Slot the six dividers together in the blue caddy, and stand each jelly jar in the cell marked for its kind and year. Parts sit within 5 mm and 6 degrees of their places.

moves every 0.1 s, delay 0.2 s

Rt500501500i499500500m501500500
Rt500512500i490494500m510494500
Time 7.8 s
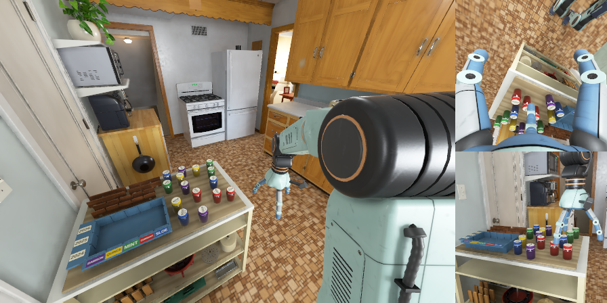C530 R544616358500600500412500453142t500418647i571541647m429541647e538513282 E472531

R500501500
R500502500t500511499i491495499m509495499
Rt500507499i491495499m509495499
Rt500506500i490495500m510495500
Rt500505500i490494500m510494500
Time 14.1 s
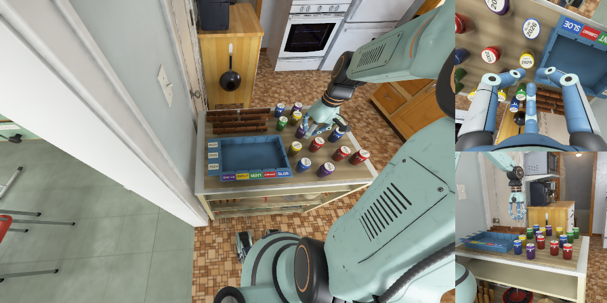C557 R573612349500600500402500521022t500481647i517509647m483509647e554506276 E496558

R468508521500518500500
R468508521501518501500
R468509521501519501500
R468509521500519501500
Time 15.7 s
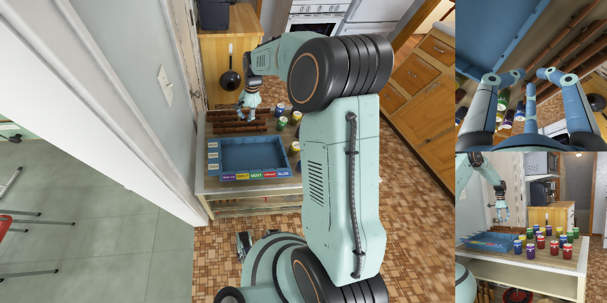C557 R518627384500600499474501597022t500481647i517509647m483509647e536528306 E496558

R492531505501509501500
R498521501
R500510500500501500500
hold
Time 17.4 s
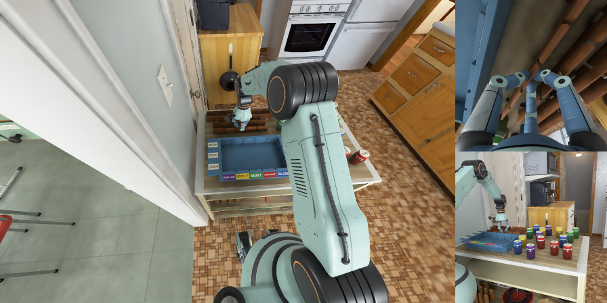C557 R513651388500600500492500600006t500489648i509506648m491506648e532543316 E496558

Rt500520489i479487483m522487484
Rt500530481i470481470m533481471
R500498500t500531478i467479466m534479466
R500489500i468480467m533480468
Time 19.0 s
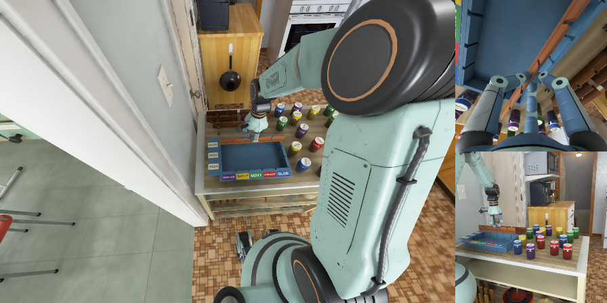C557 R525634355500600501492499600000t500491646i505505645m495505645e540514290 E496558

hold
hold
hold
hold
R499503499499500500500
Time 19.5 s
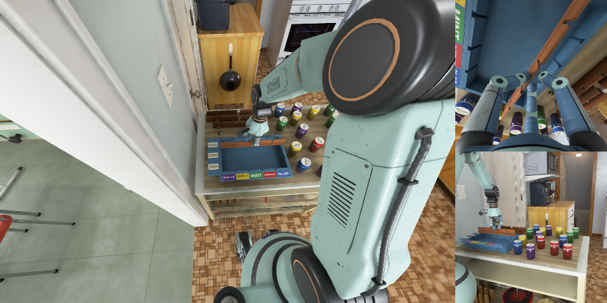C557 R525636354500600500492500600000t500491646i505505645m495505645e540515291 E496558

R499507499
R499509499
R499509500
R498507500
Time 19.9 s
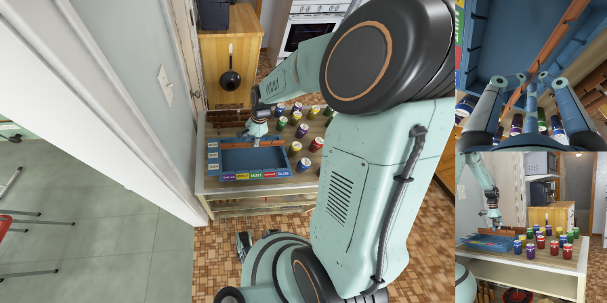C557 R525638353500600499492501600000t500491646i505505645m495505645e539516292 E496558

R497505500
R498508500
R500511500
R501515500
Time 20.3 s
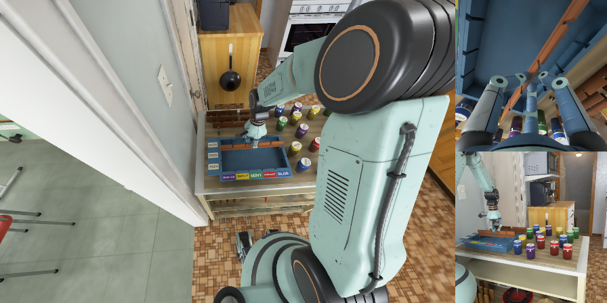C557 R524641353500600499492501600000t500491646i504505645m495505645e539517294 E496558

R501519500
R500518500
R499516500
R500512499
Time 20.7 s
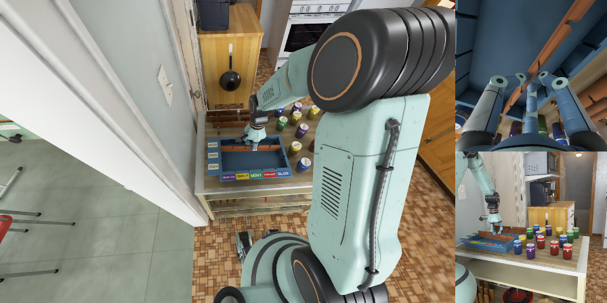C557 R525647353500600499492501600000t500491646i504505645m495505645e538520298 E496558

R500508500
R500505500
hold
hold
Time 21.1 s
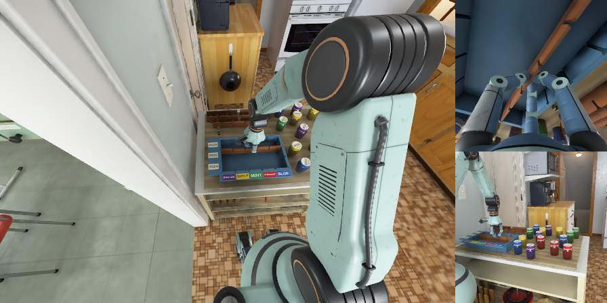C557 R525649354500600500492500600000t500491646i504505645m495505645e538521299 E496558

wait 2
R500504500t500516491i482488486m518488486
R500503500t500499500i499500500m501500500
R500502500t500498500i502501500m498501500
R500499500t500496500i503502500m497502500
R500488501t500492500i508504500m493503500
R499477505t500491500i509503500m492503500
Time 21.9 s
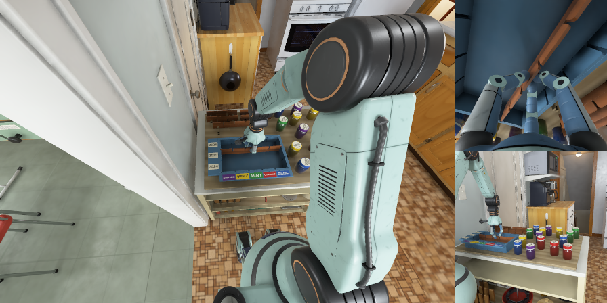C557 R525649353500600499492501600005t500488646i507507646m493507646e538521299 E496558

R495475520t500495501m493502501
R490481537
R488490548
R487497552
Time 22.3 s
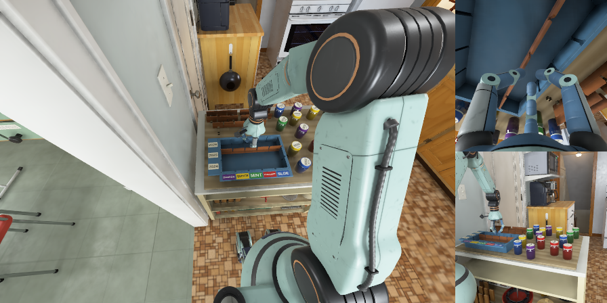C557 R523641360500600500492500600020t500481647i515509646m485509646e538519297 E496558

R487500552m499500500
R487501551501500500500
R487502550
R489505545
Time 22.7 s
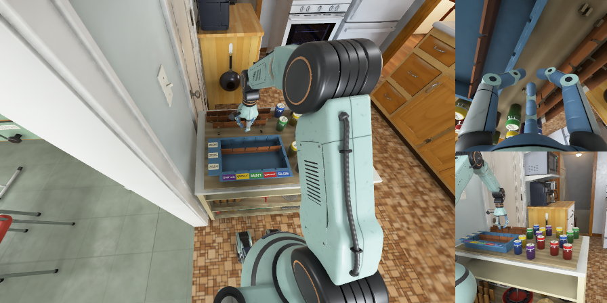C557 R517639384500600499492501600021t500481647i516510646m484509646e534535311 E496558

R492507533
R495508519
R498504508
hold
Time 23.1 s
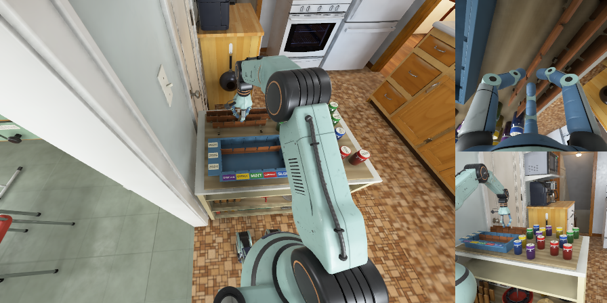C557 R513642398500600499492501600021t500481647i516510646m484509646e532549320 E496558

R500500500
hold
hold
hold
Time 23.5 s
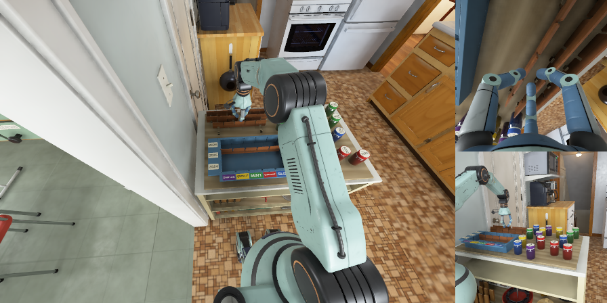C557 R513642399500600500492500600021t500481647i516510646m484509646e532550320 E496558

R499511500501500500500
R499521500t500506499i497498500m504498500
R499523500
R499516500t500506499i497498500m504498500
R500509500t500504500i496498500m504497500
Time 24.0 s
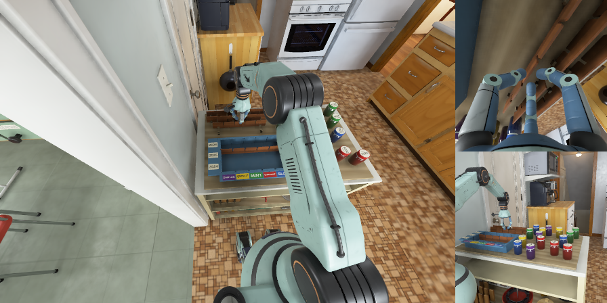C557 R512649399500600500492500600016t500485646i514509646m486508647e531552321 E496558

R500503500t500504500i497498500m504497500
R500500500t500504500i496498500m504497500
Rt500499500i496497500m500500499
Ri496497500m499500499
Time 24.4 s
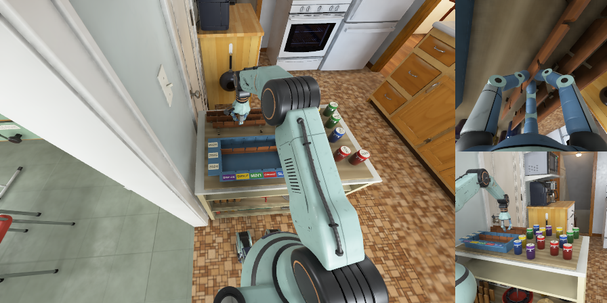C557 R512651399500600501492499600008t500489647i511507647m490506647e531553322 E496558

Ri496497500
Ri495497500
Rt500502499i499498499m501500500
Rt500513493i485491489m515492491
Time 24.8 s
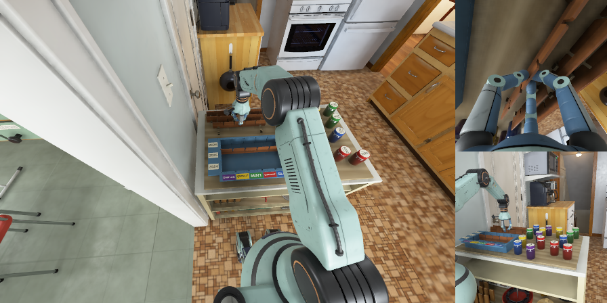C557 R512651399500600501492499600007t500487647i507505647m489506646e531553322 E496558

Rt500524485i474484476m527484479
Rt500529479i468480466m532481469
Rt500528480i469480468m530482471
Rt500527481
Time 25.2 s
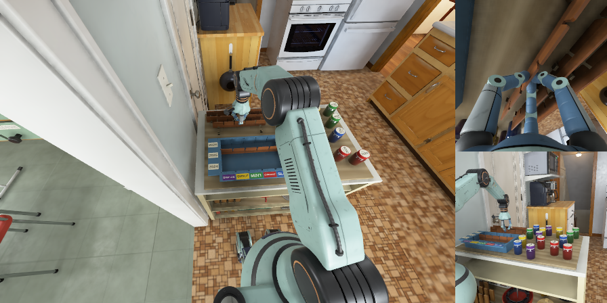C557 R512651399500600501492499600000t500490645i504504645m494504644e531553322 E496558

Rm529482472
hold
R500498500
R500491500
R500481500
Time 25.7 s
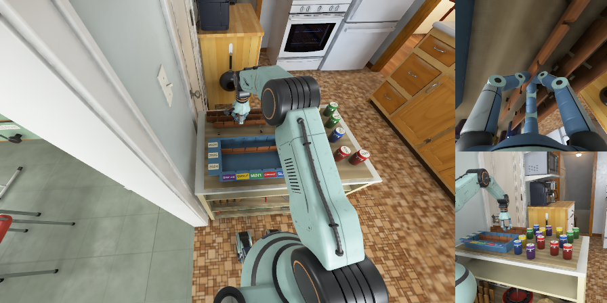C557 R512651399500600501492499600000t500490645i504504645m494504643e531553322 E496558

R500468499
R501461494
R505464480
R508474465
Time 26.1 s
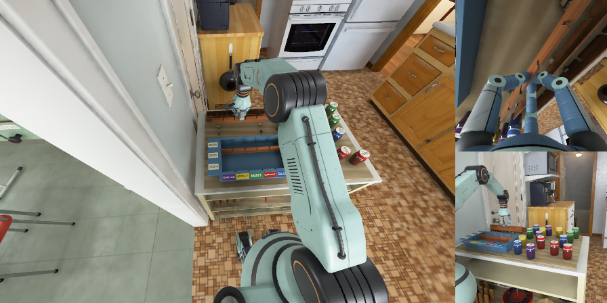C557 R512639398500600501492499600000t500490645i504504645m494504643e532546318 E496558

R510486455
R511495451
R511499451
R511500451
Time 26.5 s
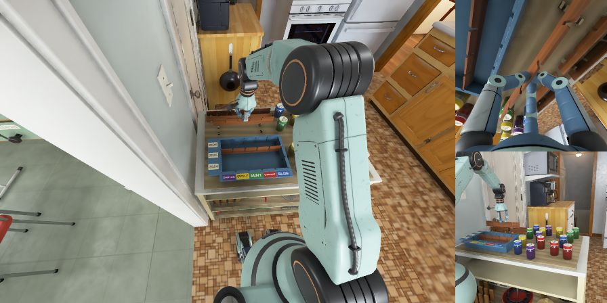C557 R516632383500600501492499600000t500490645i504504645m494504643e534532309 E496558

R511500450
R511500451
R511500452
R511501452
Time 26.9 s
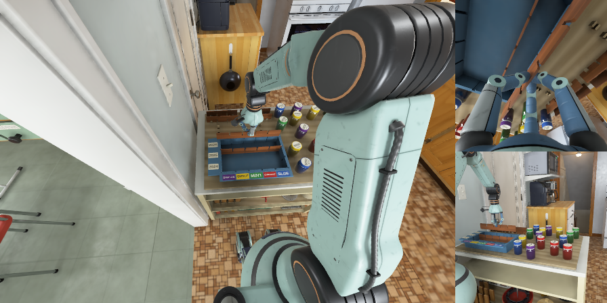C557 R522632359500600501492499600000t500490645i504504645m494504643e538516292 E496558

R509504459
R508507466
R505508480
R502508492
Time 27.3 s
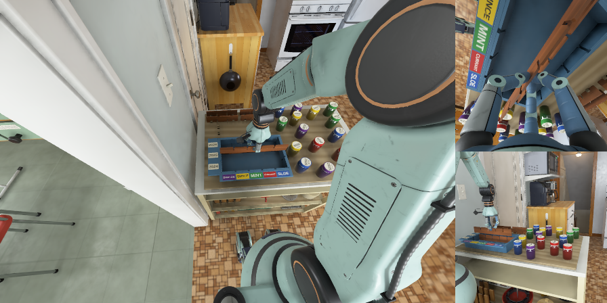C557 R526633341500600501492499600000t500490645i504504645m494504643e541509281 E496558

R500505498499500500500
R500502500
hold
hold
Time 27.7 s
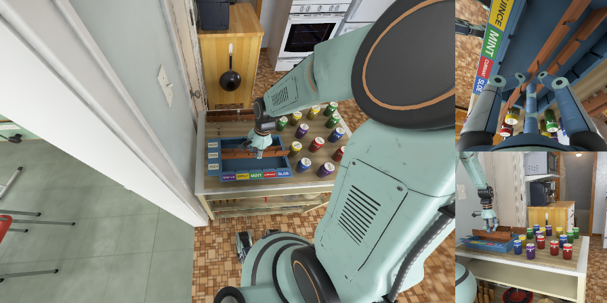C557 R527636338500600500492500600000t500490645i504504645m494504643e541509282 E496558

hold
R499504500
R498507500501499500500
R499509500
R499509500
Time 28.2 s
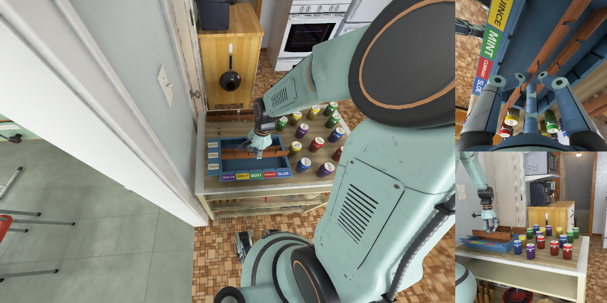C557 R526637338500600500491500600000t500490645i504504645m494504643e541509282 E496558

R498507500
R497505500
R498508500
R500512500
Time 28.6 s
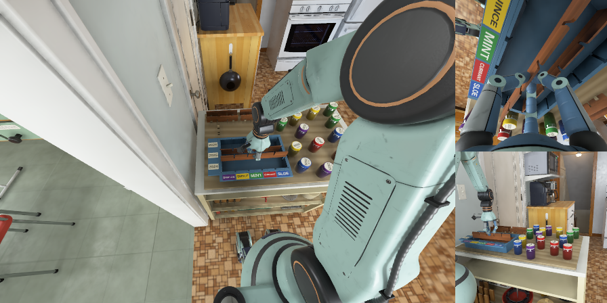C557 R525640339500600501491499600000t500490645i504504645m494504643e540511285 E496558

R501516500
R501519500
R500518500
R500516500
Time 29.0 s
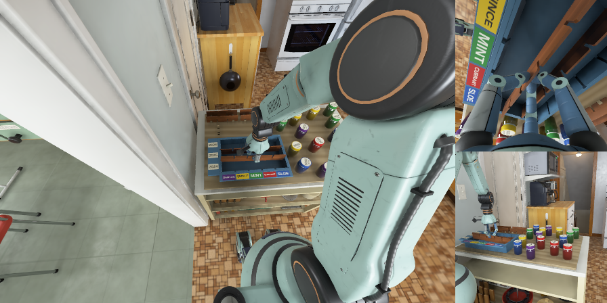C557 R526646339500600501491499600000t500490645i504504645m494504643e539513289 E496558

R500512500
R500509500
hold
hold
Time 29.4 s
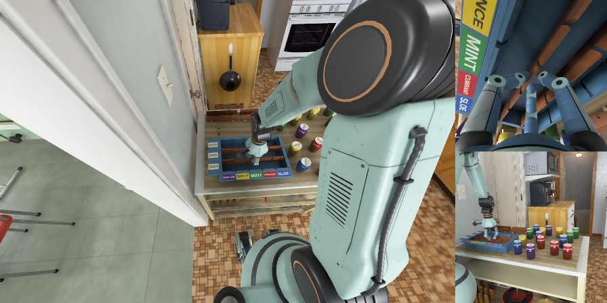C557 R526650339500600501491499600000t500490645i504504644m494504643e538515292 E496558

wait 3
R500504500t500514492i483489486m516490488
R500503500t500501500i499500500m501500500
R500502500t500498500i502501500m498501500
R500500500t500496500i503502500m497502500
R500489501t500494500i508504500m495502500
R498478504t500492501i509504501m494502502
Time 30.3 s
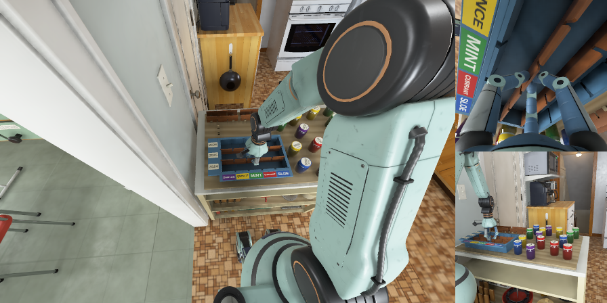C557 R526650339500600501491499600004t500488645i506506645m492506644e538515291 E496558

R491475517t500496501i509503501m494502502
R483479532t500498501i505501501m496502502
R478488543501500500500m497502501
R476497545502500500500
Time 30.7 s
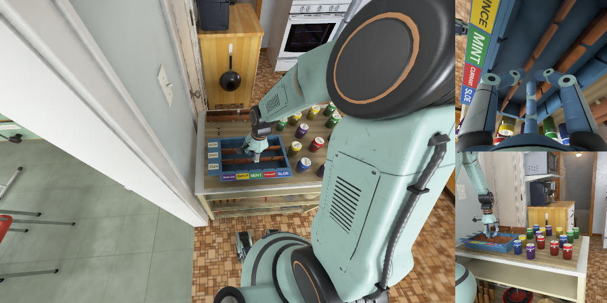C557 R523641344500600501491499600019t500481646i515509646m486508646e538514289 E496558

R475500546503500501500
R476500545503500501500
R477500545503500500500
R476501546503500500500
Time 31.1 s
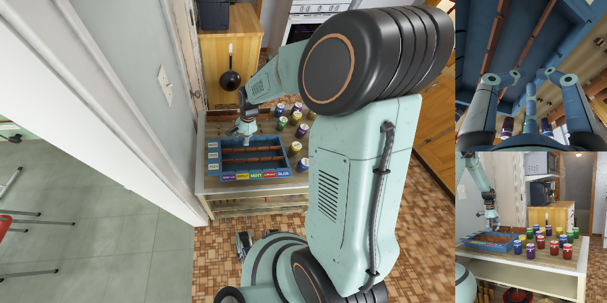C557 R512639363499600504491496600021t500481646i516509646m484510646e533522299 E496558

R476501546503501501500i501500500
R476501546503501501500
R476500545503500500500
R476501545503500500500
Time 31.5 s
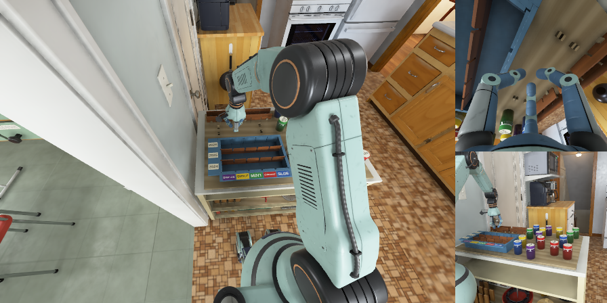C557 R502639384499600507492493599021t500481646i516509646m484510646e527536310 E496558

R477502544503500501500
R479504540503500501500
R485506528
R491507517
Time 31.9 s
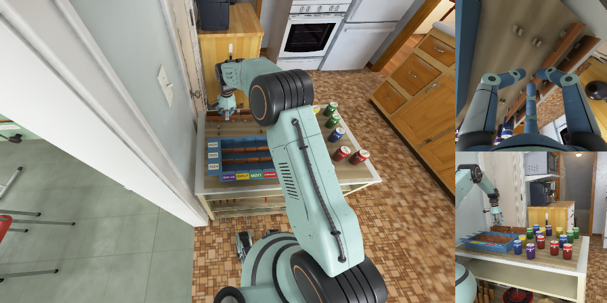C557 R493640400499600509492491599022t500481646i517509646m484510646e522550318 E496558

R496503508
hold
R500500500
hold
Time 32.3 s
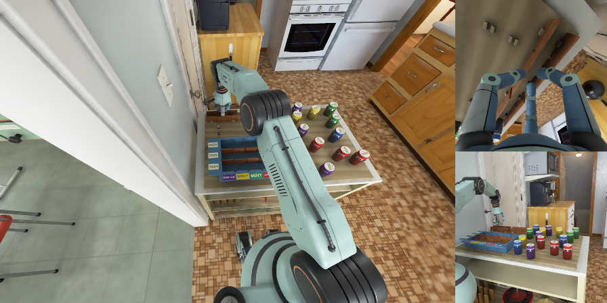C557 R488642409499599511492489599022t500481646i517509646m484510646e519563323 E496558

hold
R500511501
R499521501t500505500i496498500m504498500
R499522501
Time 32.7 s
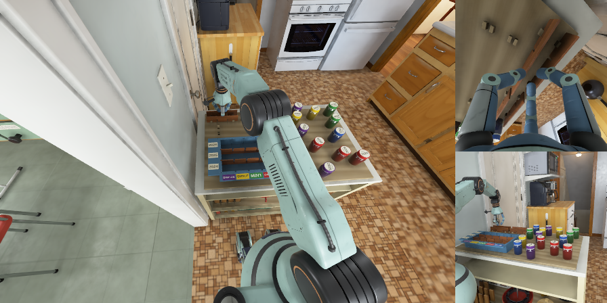C557 R488642409499599511492489599022t500481646i517509646m484510646e519564323 E496558

R500516500t500505500m504497500
R500508500t500505500i496498500m504497500
R500503500t500505500i496498500m504497500
Rt500505500i496498500m504498500
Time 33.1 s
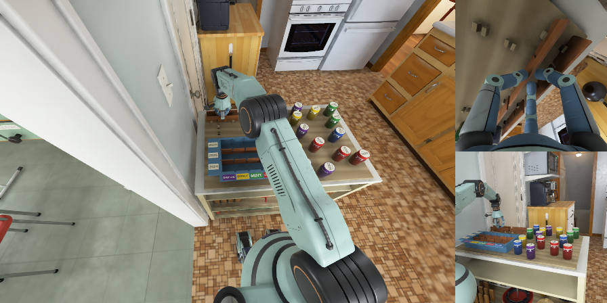C557 R488650409499599511492489599014t500486646i513508646m487508647e519567324 E496558

Rt500499500i496497500m505497500
Ri496497500m505497500
Ri495496499m505496499
Ri495497499m504497499
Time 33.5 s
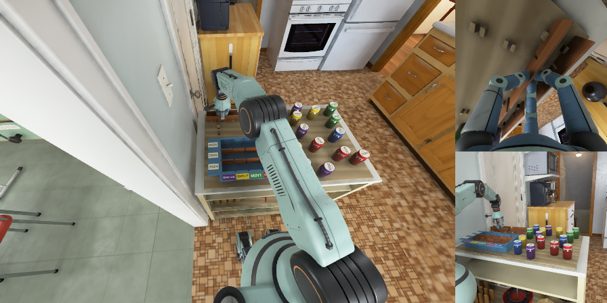C557 R488651409499599511492489599007t500489647i510507647m491506647e519567324 E496558

Rt500508497i492495495m509494495
R500498500t500520489i479488483m522487482
R500490500t500529481i468482469m533481468
R500479500t500530478i467481466m534480464
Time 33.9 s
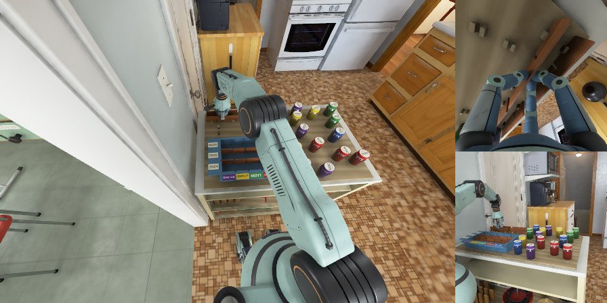C557 R488651409499599511492489599002t500488647i506504647m494504647e519567324 E496558

R500466500500501500500i467481467m534480465
R500459498499503500500
R502464491499508500500t500529480
R504472484499514500500
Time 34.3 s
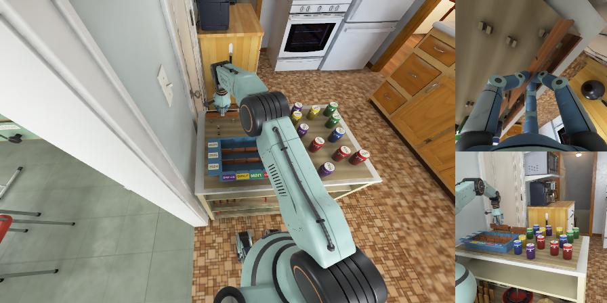C557 R488642409499599511492489599000t500490646i505503645m495503646e519564323 E496558

R505484479499517501500
R506492476498518501500
R506496475498518501500
R506499476499517501500
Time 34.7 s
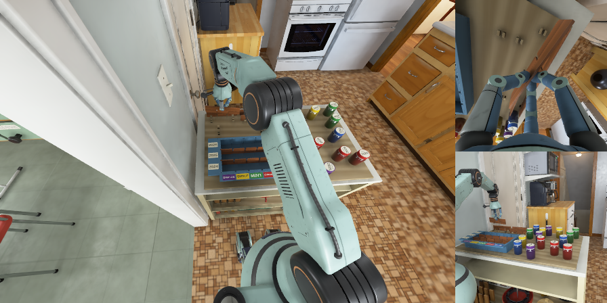C557 R490630402500600510514490598000t500490646i505503645m495503646e521547316 E496558

R506500475499517501500
R506500475498518501500
R506499475498517501500
R506499475499517500500
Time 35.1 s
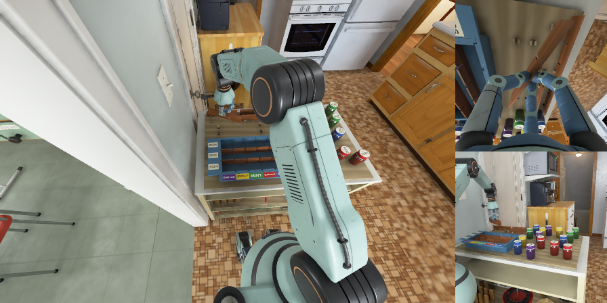C557 R492629391501600508540492591000t500490646i505503645m495503646e524537310 E496558

R506499476499517500500
R506500475499518501500
R506500475499518501500
R505500475499518500500
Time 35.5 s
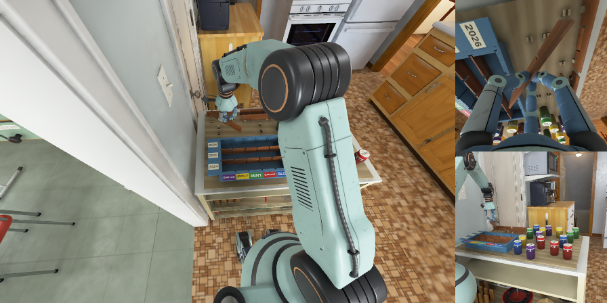C557 R495629380502600506562494578000t500490646i505503645m495503646e526528303 E496558

R506500475498518500500
R506500476499517500500
R506500475499517500500
R506500474499518500500
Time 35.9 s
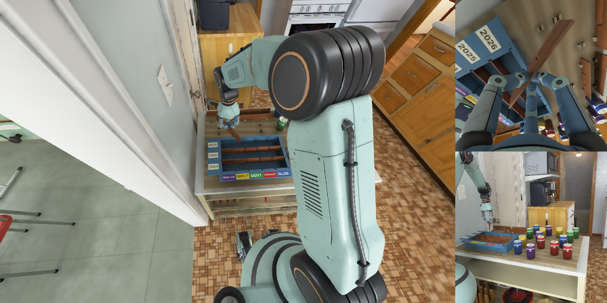C557 R498629369503600504581495558000t500490646i505503645m495503646e528522297 E496558

R506499475499518500500
R506499476499518500500
R506501476499517499500
R506503475499516499500
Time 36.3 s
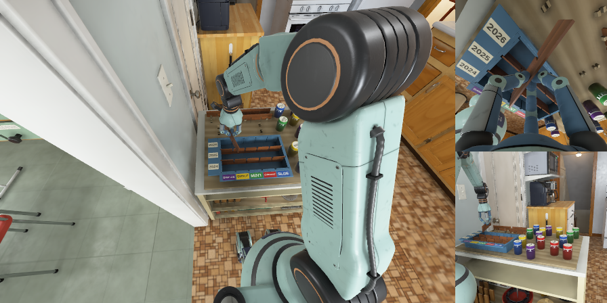C557 R501629358503600503594496534000t500490646i505503645m495503646e530517291 E496558

R506508474499514500500
R506513475499511500500
R504513484499506500500
R501511494500502500500
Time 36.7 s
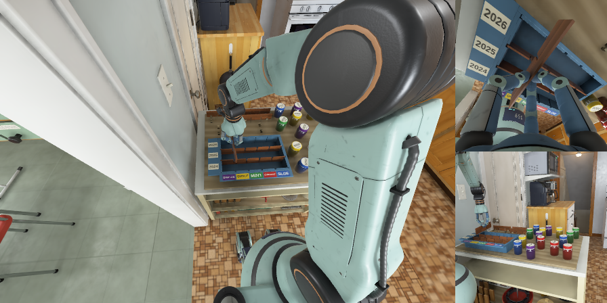C557 R503632347504600501599496512000t500490646i505503645m495503646e531513287 E496558

R500507499
hold
hold
hold
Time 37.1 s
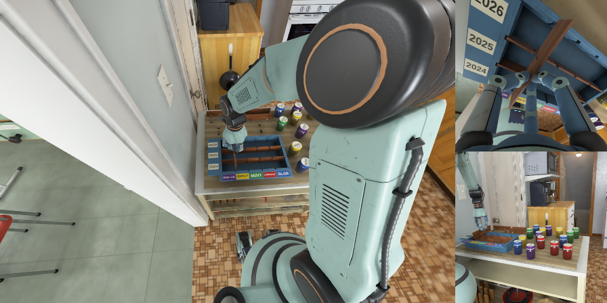C557 R504636344504600501600496508000t500490646i505503645m495503646e531514287 E496558

hold
R499503499499500499500
R499506497498500498500
R499508498
R499508500
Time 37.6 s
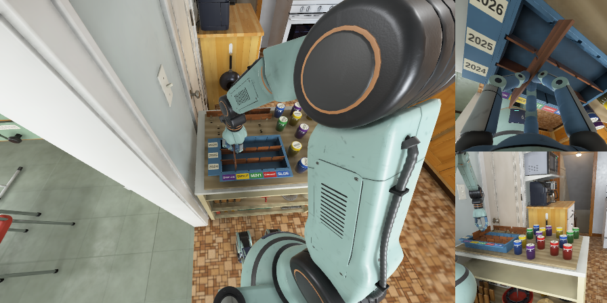C557 R504637343506600499599494508000t500490646i505503645m495503646e530515288 E496558

R500507502
R500505503
R500507501
R500511500
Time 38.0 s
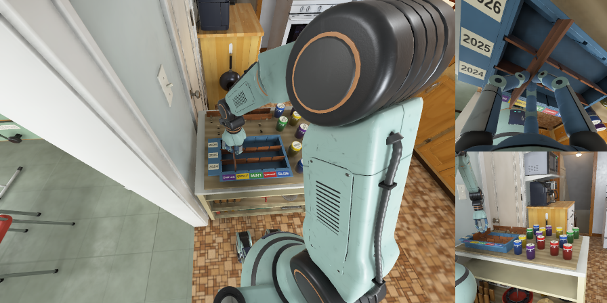C557 R504640343506600499599494508000t500490646i505503645m495503646e529516290 E496558

R500515500
R500518500
R500518501
R501517500
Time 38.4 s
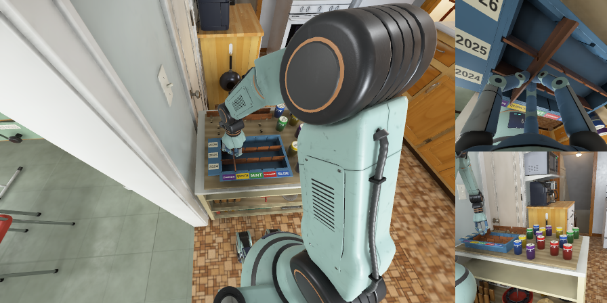C557 R504645343506600499599494508000t500490645i505503645m496503646e527518293 E496558

R501512500
R501508500
hold
hold
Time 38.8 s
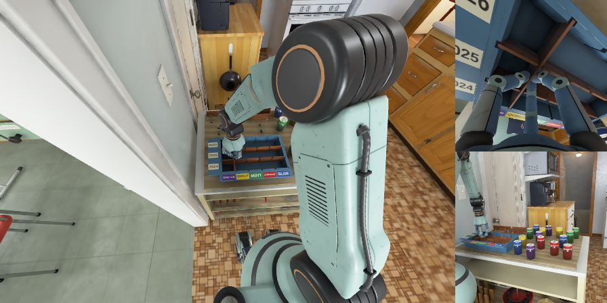C557 R504649343506600499599494508000t500490645i505503645m496503646e527520295 E496558

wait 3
Rt500515491i481489486m519488485
R501503499t500501500i499500500m501500500
R501502499t500498500i502501500m498501500
R501499500t500496500i503502500m497502500
R501489500t500492499i508504499m489505499
R502478503500499500500t500491500i510505500m488506500
